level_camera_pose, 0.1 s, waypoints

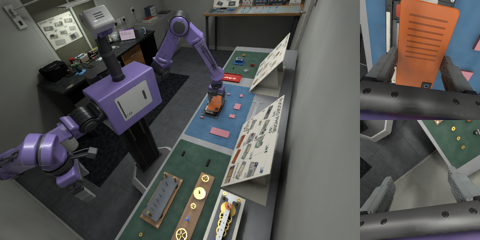R -393 509 238, 0 100 0, 56 0 -83, 94. L 138 745 869, 0 100 0, 88 0 -47, 77. Base. Camera 801, -10 71 70, 99 14 0
R402627310500600500556500417094 L535686467500600500588500453077 B500500500

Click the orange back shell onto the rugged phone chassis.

R402627309 L533686468500600500588500453067
